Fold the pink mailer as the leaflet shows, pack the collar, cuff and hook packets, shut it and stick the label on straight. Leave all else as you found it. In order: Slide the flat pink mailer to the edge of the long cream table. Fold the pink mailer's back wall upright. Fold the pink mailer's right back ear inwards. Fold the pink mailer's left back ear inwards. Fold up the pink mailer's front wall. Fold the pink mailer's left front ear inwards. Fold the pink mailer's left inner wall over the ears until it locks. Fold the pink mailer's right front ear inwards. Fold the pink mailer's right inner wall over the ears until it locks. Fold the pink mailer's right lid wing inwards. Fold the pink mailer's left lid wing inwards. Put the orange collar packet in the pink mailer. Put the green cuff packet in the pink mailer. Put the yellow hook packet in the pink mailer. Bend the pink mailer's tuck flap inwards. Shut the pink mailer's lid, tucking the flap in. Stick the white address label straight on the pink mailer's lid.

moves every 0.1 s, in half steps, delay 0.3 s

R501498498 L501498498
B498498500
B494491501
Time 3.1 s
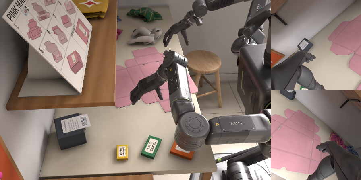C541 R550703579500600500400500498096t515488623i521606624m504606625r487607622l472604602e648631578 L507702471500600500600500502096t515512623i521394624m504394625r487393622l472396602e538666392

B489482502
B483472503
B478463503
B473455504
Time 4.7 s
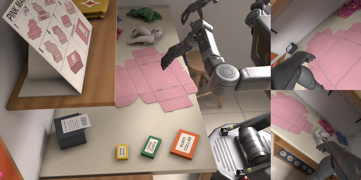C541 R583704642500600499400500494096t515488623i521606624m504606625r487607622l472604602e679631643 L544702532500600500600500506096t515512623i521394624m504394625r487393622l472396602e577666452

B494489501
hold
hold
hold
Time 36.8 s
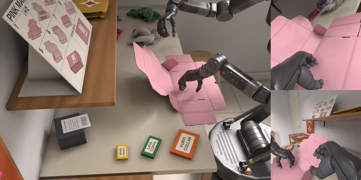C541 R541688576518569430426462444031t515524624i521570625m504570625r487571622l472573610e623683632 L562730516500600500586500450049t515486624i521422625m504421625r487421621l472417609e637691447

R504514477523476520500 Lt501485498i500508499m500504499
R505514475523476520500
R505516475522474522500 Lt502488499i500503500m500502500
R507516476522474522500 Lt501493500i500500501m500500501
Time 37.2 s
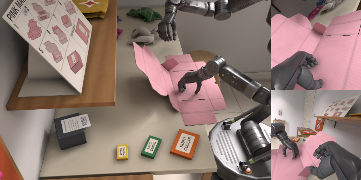C541 R543691572518581445443462427031t515524624i521570625m504570625r487571622l472573610e619680630 L562731516500600500586501449047t514486624i521424625m504423625r487423621l472420609e638691447

R507514476522474522500 Lt501497501i500499501m500499501
R507516476523474520500 Lt501499500i500498500m500498500
R507516476522474522500 Lt501500500i500497500m500498500
R507516476522474522500 Lt500501500
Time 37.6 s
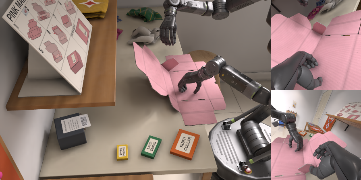C541 R544695568513591460463467413031t515524624i521570625m504570625r487571622l472573610e615678628 L562731516500600500586500449037t515479623i521428625m504426625r487423621l472420609e638691447

R509516477522474522500 Li500497501
R509516477523474520500 Lt500502501i500496501
R509518477523476520500
R507518476520476521500
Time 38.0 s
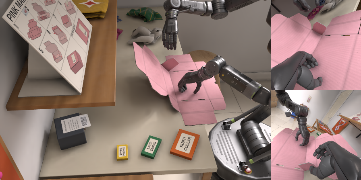C541 R545699564504597477484478404031t515524624i521570625m504570625r487571622l472573610e612677626 L562731516500600500586500449038t515479623i521428624m504425625r487423621l472420609e637691447

R508522479518478520500
R505536484515482514500
R503550490509490508500 Lt500503501
R500564496 Lm500499501
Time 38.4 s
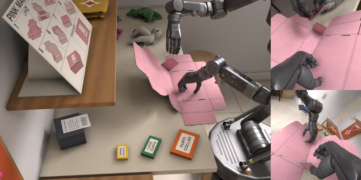C541 R546702561493599492503492400031t515524624i521570625m504570625r487571622l472573610e610676623 L562731516500600500586500449038t515480624i521428625m504425625r487423621l472420609e637691447

R500564500
R500554500 Lm500499500
R500538500
hold
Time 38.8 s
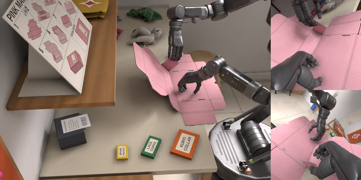C541 R547712559486599498512500401031t515524624i521570625m504570625r487571622l472573610e611678622 L562731516500600500586500449039t515480624i521427625m504424625r487423621l472420609e637691447

R500506500
hold
Rt500504500i500497500m500496500r500495500l500496500
Rr500494500
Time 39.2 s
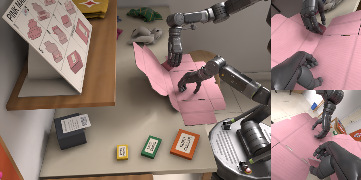C541 R547720559486599498512500401031t515524624i521570625m504570625r487571622l472573610e613680621 L562731516500600500586500449040t515480624i521427625m504424625r487423621l472420609e637691447

Rt500504500i500496500m500496500r500494500l500495500
Rt500504500i500497500m500496500r500494500l501494500
Ri500496500m500496500r500494500l501494500
Rt500503500m500496500r500494500l500494500
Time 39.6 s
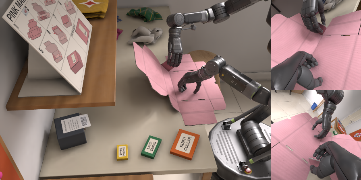C541 R547720559486599498512500401025t515527624i521568625m504566625r487566622l472570610e613680621 L562731516500600500586500449040t515480624i521427625m504424625r487423621l472420609e637691447

Rt500503500i500496500m500496500r500494500l500494500
Rt500504500i500496500m500496500r500494500l500494500
Rt500504500m500496500r500494500l500494500
Rt500504500i500496500m500496500r500494499l500494500
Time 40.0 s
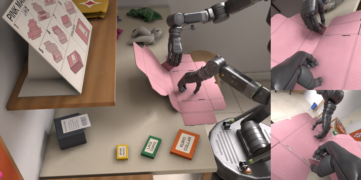C541 R547720559486599498512500401017t515530624i521563625m504562625r487559622l472563610e613680621 L562731516500600500586500449040t515480624i521427625m504424625r487423621l472420609e637691447

Rt500504500i500496500m500496500l500495499
Rt500504500i500496500m500496500
Rt499500500i500496500m500495500
Ri500496500m500495500
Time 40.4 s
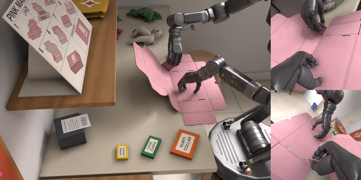C541 R547720559486599498512500401008t515535624i521559625m504557625r487552622l472555610e613680621 L562731516500600500586500449040t515480624i521427625m504424625r487423621l472420609e637691447

Rt500499500i500496500
Ri500495500
Rt501507498i500499499m500500499l500497500
Rt501512496i500497498m500499499
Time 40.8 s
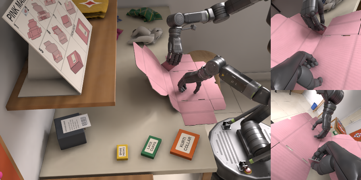C541 R547720559486599498512500401003t515535624i521554625m504552625r487552622l472553609e613680621 L562731516500600500586500449040t515480624i521426625m504424625r487423621l472420609e637691447

Rt501516495i499496497m500497498r500498499
Rl501500500
Rt501512496m501495498r501497499l501499500
Ri500495498
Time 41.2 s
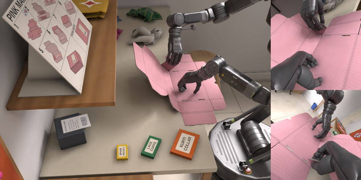C541 R547720559486599498512500401000t515537624i521552624m504552625r487552622l472551609e613680621 L562731516500600500586500449040t515480624i521427625m504424625r487423621l472420609e637691447

hold
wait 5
R510506499500504507500
R521514496498510515500
R531524495498516520500
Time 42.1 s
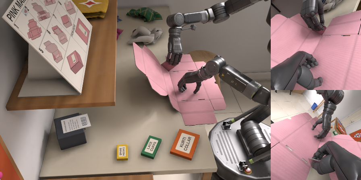C541 R547720559486599498512500401000t515538624i521552624m505552625r488551622l472551609e613680620 L562731516500600500586500449040t515480624i521427625m504424625r487423621l472420609e637691447

R532532493499522518500
R528536491500524516500
R520534489500524512500
R512532491501522510500i500497499m500496498l500498499
